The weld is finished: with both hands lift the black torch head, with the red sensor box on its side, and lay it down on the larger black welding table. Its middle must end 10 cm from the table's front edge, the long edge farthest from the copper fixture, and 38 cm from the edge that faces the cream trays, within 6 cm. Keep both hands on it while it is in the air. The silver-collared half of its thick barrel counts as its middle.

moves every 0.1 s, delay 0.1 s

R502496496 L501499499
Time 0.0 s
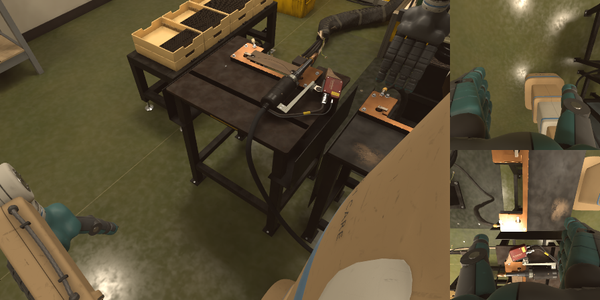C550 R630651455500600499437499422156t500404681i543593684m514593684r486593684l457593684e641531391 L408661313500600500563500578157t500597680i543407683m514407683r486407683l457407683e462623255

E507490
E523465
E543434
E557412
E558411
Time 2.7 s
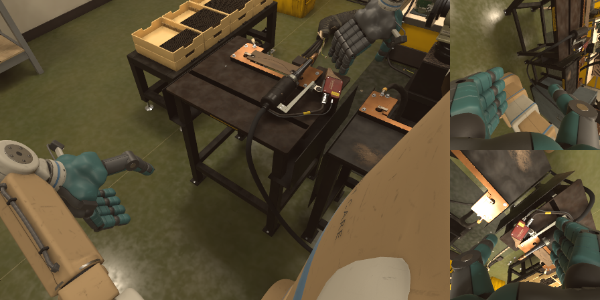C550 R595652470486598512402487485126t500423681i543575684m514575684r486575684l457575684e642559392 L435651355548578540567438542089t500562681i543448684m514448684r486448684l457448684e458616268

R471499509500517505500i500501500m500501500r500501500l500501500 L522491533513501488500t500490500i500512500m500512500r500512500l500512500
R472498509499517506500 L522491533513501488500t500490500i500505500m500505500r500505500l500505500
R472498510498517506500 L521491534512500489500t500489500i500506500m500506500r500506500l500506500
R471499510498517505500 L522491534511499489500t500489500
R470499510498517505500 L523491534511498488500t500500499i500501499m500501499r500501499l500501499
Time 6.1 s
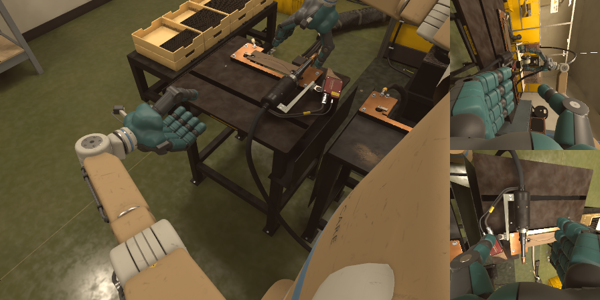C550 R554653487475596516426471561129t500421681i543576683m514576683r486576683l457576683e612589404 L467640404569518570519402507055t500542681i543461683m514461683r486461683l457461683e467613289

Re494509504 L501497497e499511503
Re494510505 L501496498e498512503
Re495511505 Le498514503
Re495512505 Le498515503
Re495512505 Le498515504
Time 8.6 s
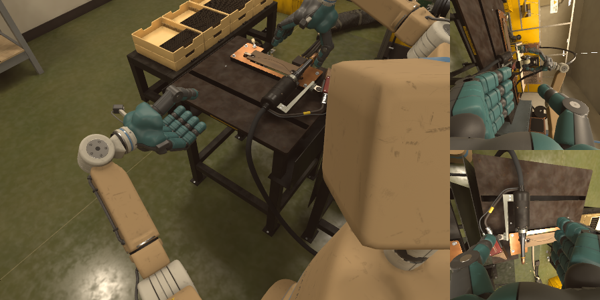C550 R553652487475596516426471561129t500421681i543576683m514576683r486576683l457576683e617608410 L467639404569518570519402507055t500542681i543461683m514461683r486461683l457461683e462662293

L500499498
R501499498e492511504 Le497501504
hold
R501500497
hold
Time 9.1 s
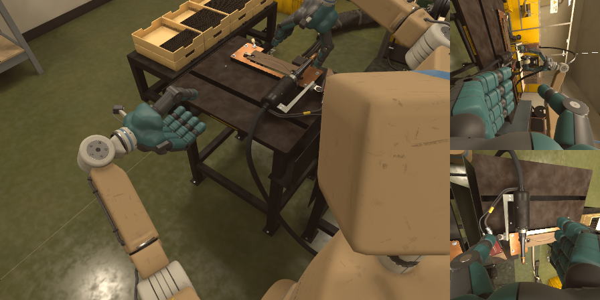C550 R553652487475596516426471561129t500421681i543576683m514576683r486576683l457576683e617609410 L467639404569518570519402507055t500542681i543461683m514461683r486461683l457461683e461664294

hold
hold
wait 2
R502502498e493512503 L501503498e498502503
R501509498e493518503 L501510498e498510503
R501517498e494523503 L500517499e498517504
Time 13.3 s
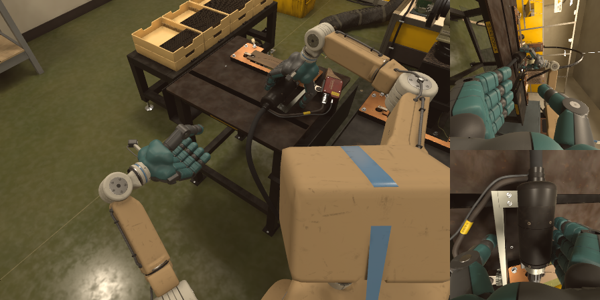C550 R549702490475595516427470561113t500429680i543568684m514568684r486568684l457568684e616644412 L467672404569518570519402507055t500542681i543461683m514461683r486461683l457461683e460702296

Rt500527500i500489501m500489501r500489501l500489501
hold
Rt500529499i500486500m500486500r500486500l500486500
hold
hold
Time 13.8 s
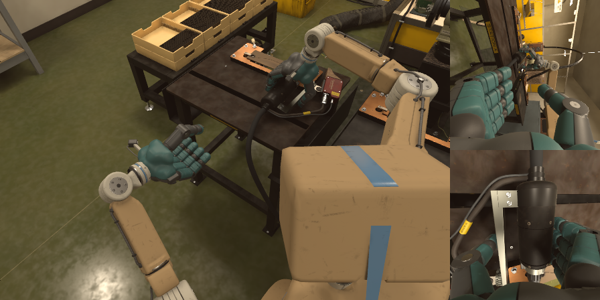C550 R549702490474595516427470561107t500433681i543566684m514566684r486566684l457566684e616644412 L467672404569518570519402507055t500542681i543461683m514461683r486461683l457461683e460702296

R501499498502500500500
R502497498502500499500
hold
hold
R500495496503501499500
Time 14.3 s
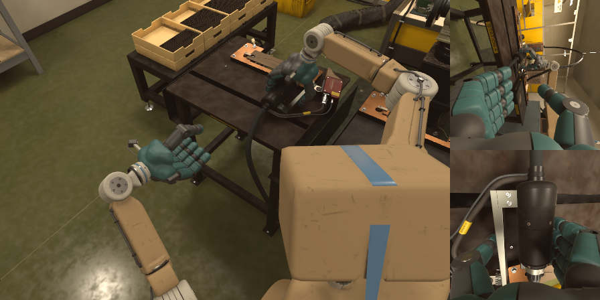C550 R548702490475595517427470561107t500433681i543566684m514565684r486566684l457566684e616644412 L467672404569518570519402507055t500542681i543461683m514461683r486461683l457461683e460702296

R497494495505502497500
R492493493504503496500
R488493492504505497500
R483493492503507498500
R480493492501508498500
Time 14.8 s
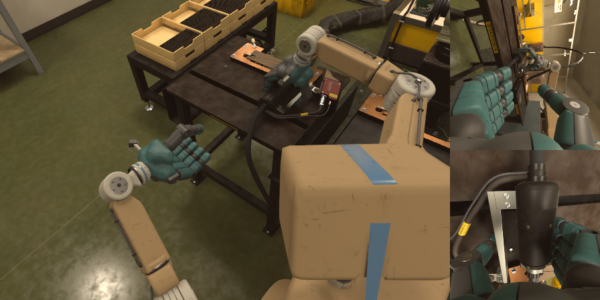C550 R544702487483596522429473565107t500432680i543565684m514565684r486565684l457565684e614648413 L467672404569518570519402507055t500542681i543461683m514461683r486461683l457461683e460702296

R477492493501509499500
R477491493501509499500
R481490494501508500500
R486489496501506500500
R493489497501504500500
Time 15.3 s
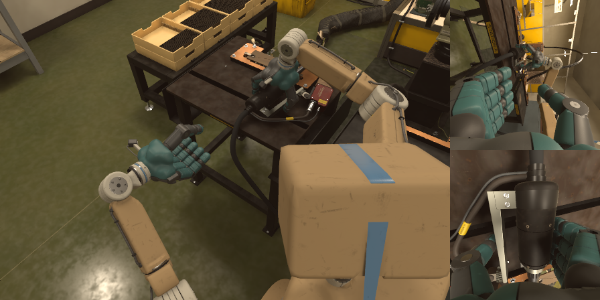C550 R533702485488597522436475573107t500432680i543565684m514565684r486565684l457565684e603659417 L467672404569518570519402507055t500542681i543461683m514461683r486461683l457461683e460702296

hold
hold
hold
hold
hold
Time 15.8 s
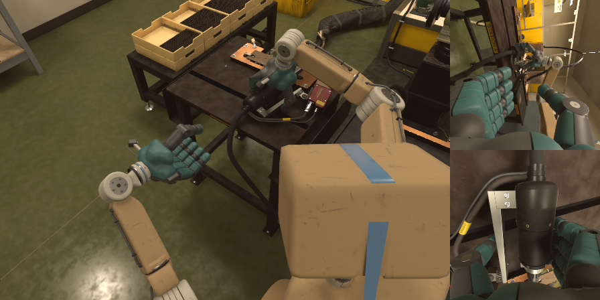C550 R532702485487597523437474573107t500432680i543565684m514565684r486565684l457565684e602659417 L467672404569518570519402507055t500542681i543461683m514461683r486461683l457461683e460702296

R495491497500503499500
R488491496499505499500
R480492495498507500500
R477492494498509500500
R474491493497510500500
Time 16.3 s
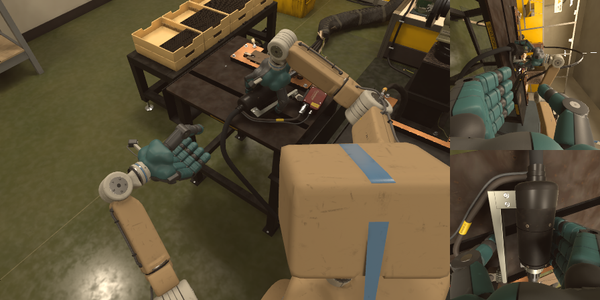C550 R525702484490597522444476579107t500432681i543564684m514564684r486565684l457565684e592665419 L467672404569518570519402507055t500542681i543461683m514461683r486461683l457461683e460702296

R472490493497511500500
R472491493498511500500
R473491493498511500500
R476491494497510500500
R479492495496510501500
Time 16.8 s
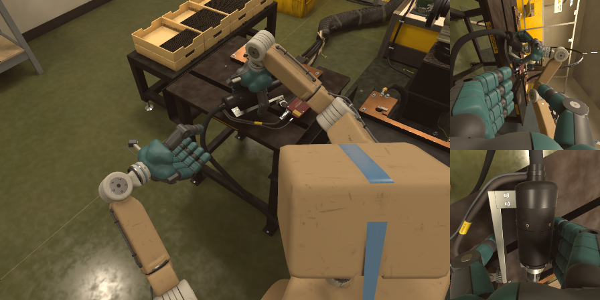C550 R510702482494598520460479589107t500432681i543564684m514564684r486565684l457565684e572671419 L467672404569518571519402507055t500542681i543461683m514461683r486461683l457461683e460702296

R483494496496510503500
R486496496496510505500
R488496496496509506500
R488495497496509505500
R488496497497510504500
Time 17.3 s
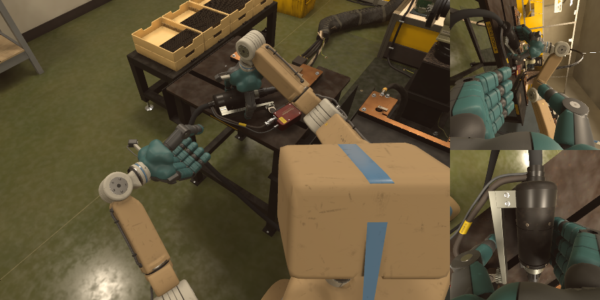C550 R502703481489598514477483596107t500432681i543565684m514564684r486565684l457565684e565671419 L467672404569518570519402507055t500542681i543461683m514461683r486461683l457461683e460702296

R488496496497511503500
R490496495497511502500
R492496496497511501500
R495496496497509501500
R498496496497506501500
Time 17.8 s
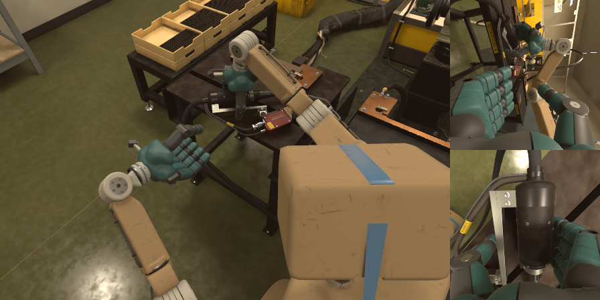C550 R497703481490598515495484599107t500432681i543565684m514565684r486565684l457565684e560671419 L467672404569518570519402507055t500542681i543461683m514461683r486461683l457461683e460702296

hold
R500496497
hold
hold
hold
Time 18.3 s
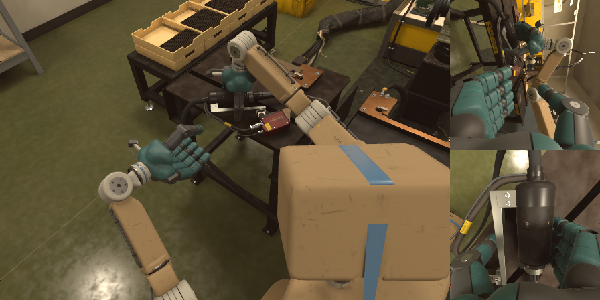C550 R497703481490598515497485599107t500432681i543565684m514565684r486565684l457565684e559671419 L467672404569518570519402507055t500542681i543461683m514461683r486461683l457461683e460702296

hold
hold
hold
R501496498498502501500
hold
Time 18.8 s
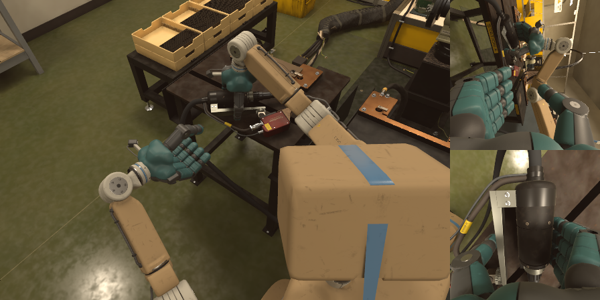C550 R497703480490598515497485599107t500432681i543565684m514564684r486565684l457565684e559672418 L467672404569518570519402507055t500542681i543461683m514461683r486461683l457461683e460702296

hold
hold
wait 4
R500496498496504501500
R499496498496507501500
R499496498495509501500
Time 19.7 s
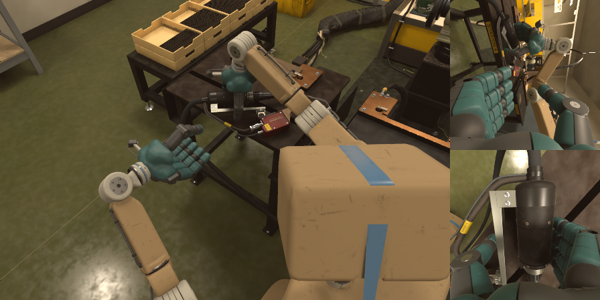C550 R497703480491599514500486599107t500432681i543564684m514564684r486565684l457564684e558671419 L467672404569518570519402507055t500542681i543461683m514461683r486461683l457461683e460702296

R499497498494511501500
R498497498494513501500
R498497497494514502500
R498497497495514502500
R499497498495513502500
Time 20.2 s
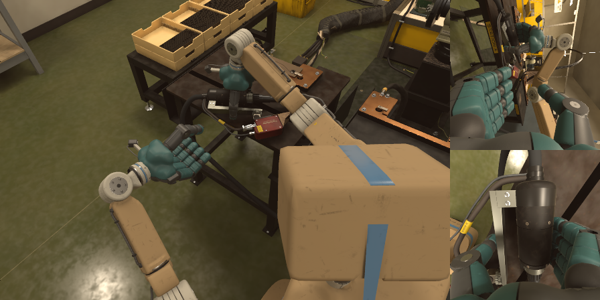C550 R496703480492599510519491598107t500432681i543565684m514565684r486565684l457565684e555669419 L467672404569518570519402507055t500542681i543461683m514461683r486461683l457461683e460702296

R498497498495513502500
R498497498495514502500
R498496499495515502500
R499495500496515502500
R498495501497516503500
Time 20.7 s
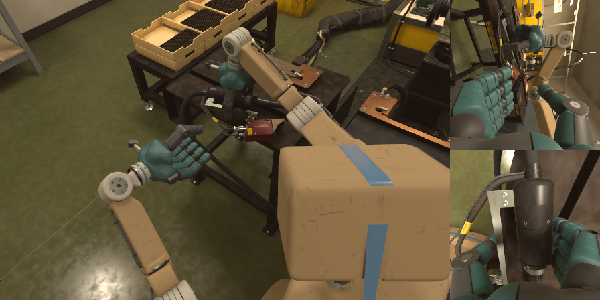C550 R495703480493600506538497592106t500432681i543564684m514564684r486564684l457564684e552667419 L467672404569518570519402507055t500542681i543461683m514461683r486461683l457461683e460702296

R499495501498517503500
R499495500498515502500
R500496500498512501500
R500496500
hold
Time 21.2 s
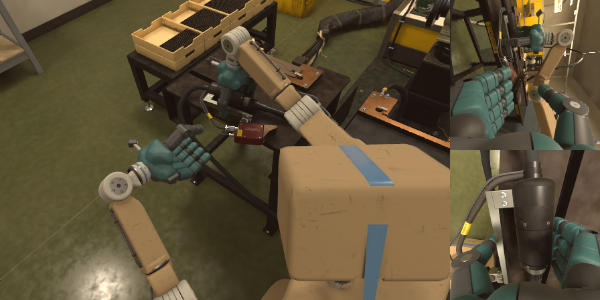C550 R494703481493600506553498585106t500432681i543564684m514564684r486564684l457564684e550667419 L467672404569518570519402507055t500542681i543461683m514461683r486461683l457461683e460702296

R501496500498506502500
hold
hold
hold
hold
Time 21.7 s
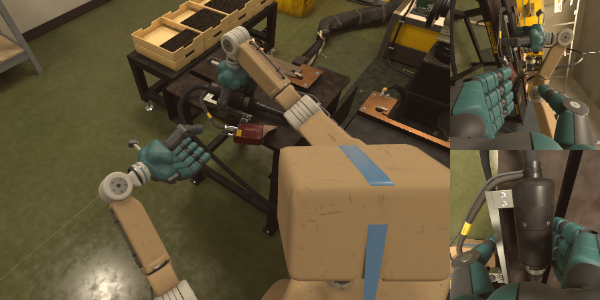C550 R494703481493600506553499585106t500432681i543564684m514564684r486564684l457564684e550666419 L467672404569518570519402507055t500542681i543461683m514461683r486461683l457461683e460702296

hold
hold
hold
hold
hold
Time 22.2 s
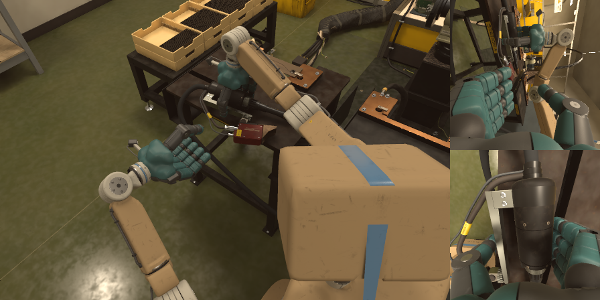C550 R494703481493600506553499585106t500432681i543564684m514564684r486564684l457564684e550666419 L467672404569518570519402507055t500542681i543461683m514461683r486461683l457461683e460702296

R499496500498509502500
R498496500498513503500
R497496500497515503500
R498497500497515503500
R497497500497515503500
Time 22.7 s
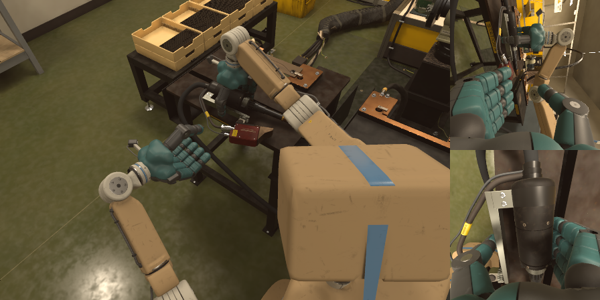C550 R493703481492600505561501579106t500432681i543564684m514564684r486564684l457564684e549666419 L467672404569518570519402507055t500542681i543461683m514461683r486461683l457461683e460702296

R498497500497516503500
R498497500497515503500
R499497501497514503500
R499497500
hold
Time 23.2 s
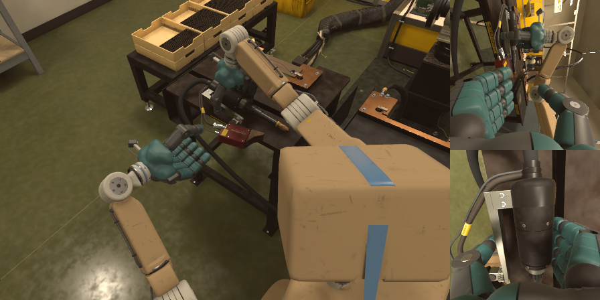C550 R491703481491600504573504569106t500432681i543564684m514564684r486564684l457564684e548664419 L467672404569518570519402507055t500542681i543461683m514461683r486461683l457461683e460702296

hold
R500497500499507502500
hold
hold
R501497500498509503500 L499503502
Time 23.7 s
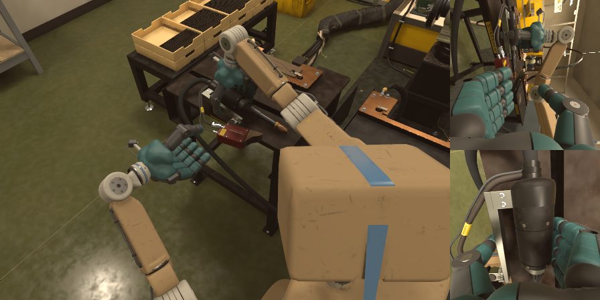C550 R491703481491600504573504568106t500432681i543564684m514564684r486564684l457564684e548665419 L467672404569518570519402507055t500542681i543461683m514461683r486461683l457461683e460702296

R500497500497512503500 L497508507
R501497501497515503500 L495513510501500500500
R500496500497516504500 L494516512502500500500
R501496500497516504500 L494517513502500500500
R501497500497516504500 L494516513502500500500
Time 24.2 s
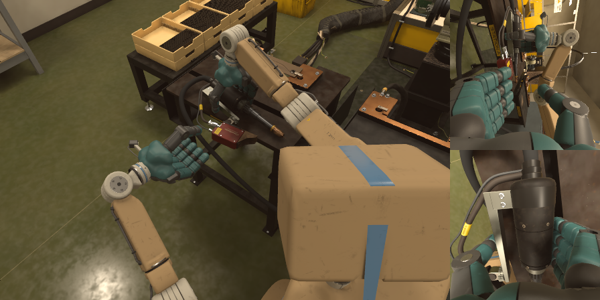C550 R491702481489599502581508558106t500432681i543564684m514564684r486564684l457564684e548664419 L464680410569516570518402505055t500542681i543461683m514461683r486461683l457461683e459700298

R501496501497517504500 L494516513
R501496500497517505500 L494517513501500500500
R501496500497516505500 L494516513
R502496501498516504500 L493516513501499500500
R501496501498516504500 L493515512502499501500
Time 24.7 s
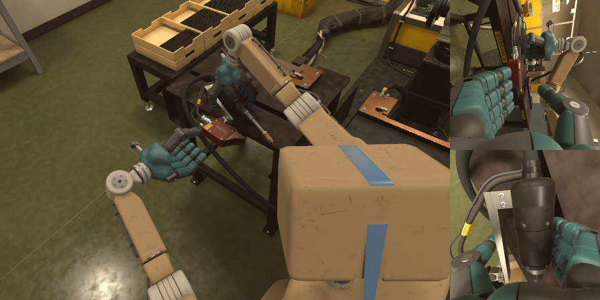C550 R491702481485599501590513541106t500432681i543564684m514564684r486564684l457564684e551665419 L461690418570514570518402502055t500542681i543461683m514461683r486461683l457461683e457695301

R501496501498516504500 L495515511
R501496501498514504500 L496511508501499500500
R501496501498512504500 L497507505
R501496500499509503500
hold
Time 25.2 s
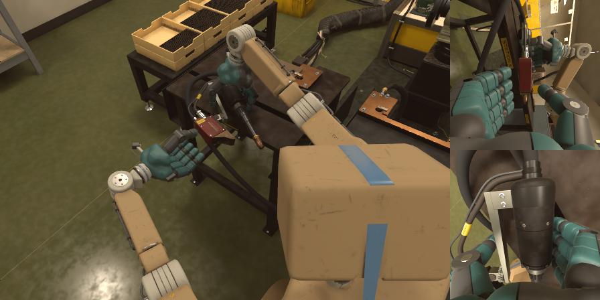C550 R491702482481598502595518526106t500432681i543564684m514564684r486564684l457564684e553665420 L458697424570512571518402499055t500542681i543461683m514461683r486461683l457461683e455689305

hold
hold
hold
hold
L502497497
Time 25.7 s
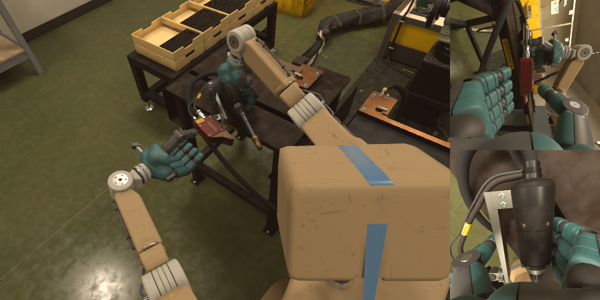C550 R491702481481598502595518526106t500432681i543564684m514564684r486564684l457564684e553665420 L458697424569512571518402500055t500542681i543461683m514461683r486461683l457461683e455690305

L503496497
hold
hold
L501497497
hold
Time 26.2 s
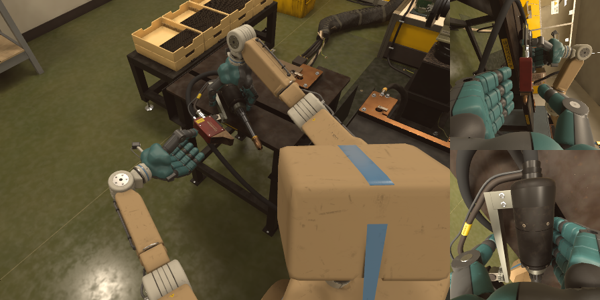C550 R491702481481598502595518526106t500432681i543564684m514564684r486564684l457564684e553665420 L459696424569512571518402500055t500542681i543461683m514461683r486461683l457461683e455690304

L502498499
L508499508
L514499517501500501500
L518499519501499501500
L518500517t500497500i500503500m500503500r500503500l500503500
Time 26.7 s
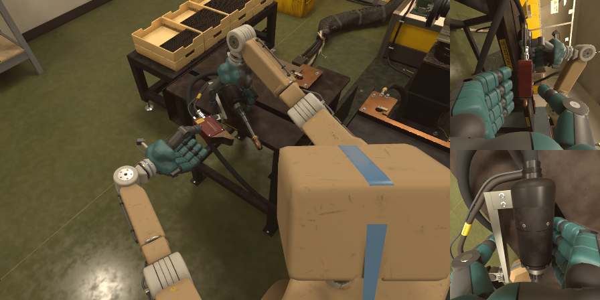C550 R491702481481598502595518526106t500432681i543564684m514564684r486564684l457564684e553665420 L463697431569512571518402499055t500542681i543461683m514461683r486461683l457461683e457685309

L515500513t500497499i500501500m500501500r500501500l500501500
L511499508500499501500t500489497i500504499m500504499r500504499l500504499
L506498501t500498500i500501500m500501500r500501500l500501500
L503497497t500491498i500504499m500504499r500504499l500504499
Lt500502501i500501500m500501500r500501500l500501500
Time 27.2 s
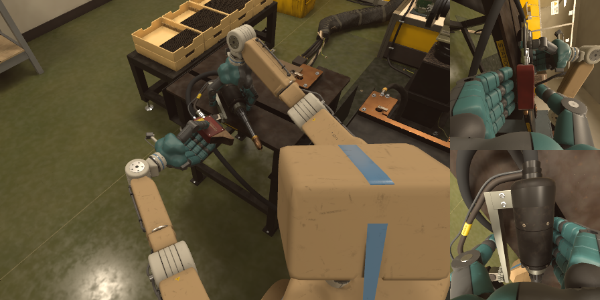C550 R491702481481598502595518526106t500432681i543564684m514564684r486564684l457564684e553665420 L468698436568513572519402499046t500536679i543464683m514464683r486464683l457464683e459682313

Lt500497500i500501500m500501500r500501500l500501500
Lt500490498i500504500m500504500r500504500l500504500
Lt500497501i500504501m500504501r500504501l500504501
Lt500493501i500509501m500509501r500509501l500509501
Lt500504502i500511501m500511501r500511501l500511501
Lt500497500i500501500m500501500r500501500l500501500
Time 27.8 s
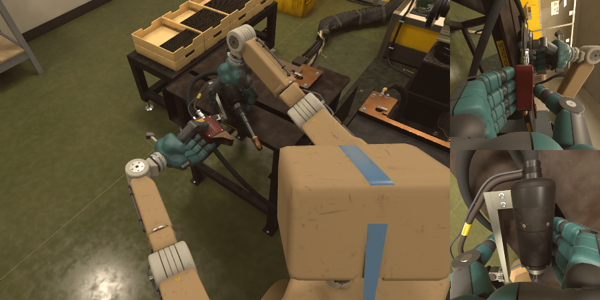C550 R491702481481598502595517526106t500432681i543564684m514564684r486564684l457564684e553665420 L468698436568513572519402499034t500531680i543471684m514471684r486471684l457471684e459682313

Lt500486495i500502498m500502498r500502498l500502498
L503497496t500474490i500504497m500503497r500503497l500503497
Lt500474490i500508497m500507497r500507497l500507497
Lt500476491i500511497m500511497r500511497l500511497
Li500512497m500512497r500512497l500512497
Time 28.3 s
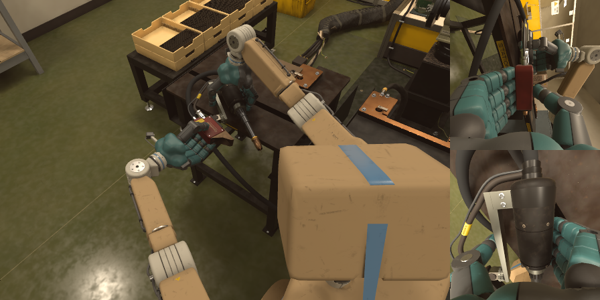C550 R491702481482598502595517526106t500432681i543564684m514564684r486564684l457564684e553665420 L468698436568513572520402499030t500527679i543471683m514471683r486471683l457471683e459682313

hold
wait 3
L501496496
hold
hold
hold
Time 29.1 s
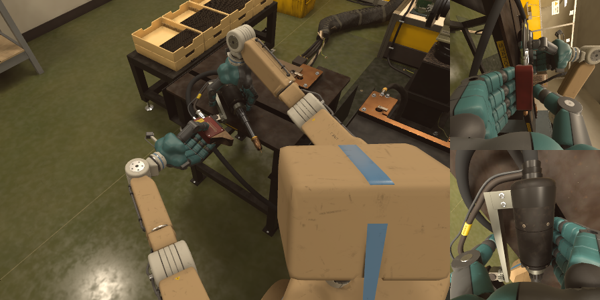C550 R491702481482598502595517525106t500432681i543564684m514564684r486564684l457564684e553665420 L468698436568513572520402499030t500527679i543472683m514472683r486472683l457472683e459681313

R501491500 L501492495
R501484500 L501487495
R502475500 L502479496
R504466500 L504473496
R505458500500505501500 L504471496
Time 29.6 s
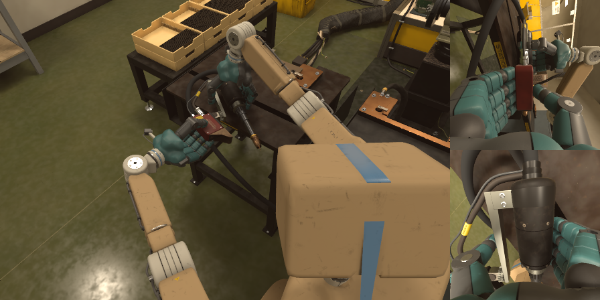C550 R490697481480598502595519525106t500432681i543564684m514564684r486564684l457564684e553663420 L467691436568514572520402500030t500527679i543472683m514472683r486472683l457472683e459682312

R505459500 L504473496
R504464500 L503475497
R504469500 L503479497501500499500
R503476500500505502500 L502486497
hold
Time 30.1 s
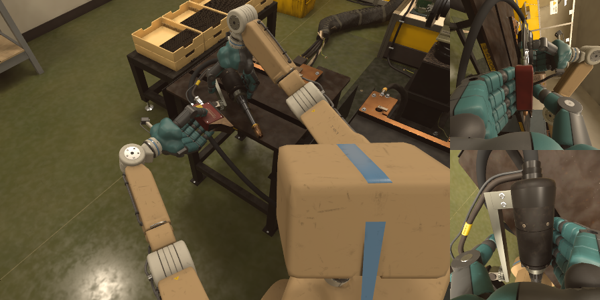C550 R492685481481598502595518524106t500432681i543564684m514564684r486564684l457564684e552656422 L468680436569514571520402500030t500528679i543472683m514472683r486472683l457472683e458681313

hold
hold
hold
R510490498500506502500 L507501495501502499500
R518495495501508502500 L512505494501504499500
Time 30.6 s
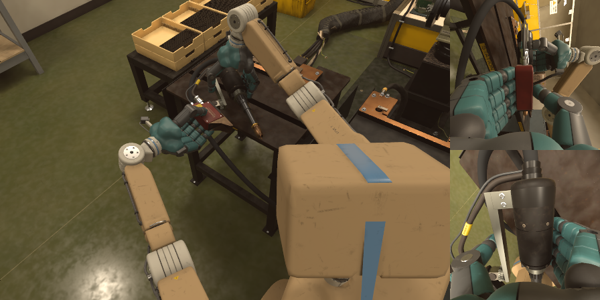C550 R493685480481598502596518523106t500432681i543564684m514564684r486564684l457564684e554657422 L468681435570513570519402499030t500528679i543472683m514472683r486472683l457472683e458681313

R521503494500509502500 L514512494501504500500
R518508494500508502500 L512517493501504500500
R513512496500507501500 L509520493
R510512498499507501500 L507520494500502499500
R507510499 L506518495
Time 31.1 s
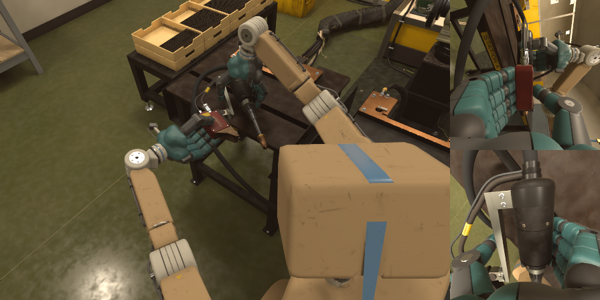C550 R500696477481598504597518516106t500432681i543564684m514564684r486564684l457564684e566666421 L473692434574513565519402498030t500527679i543472683m514472683r486472683l457472683e460680314

R505507500 L505513495
R503503500 L504509494
R502500501 L503505494
hold
R502492501
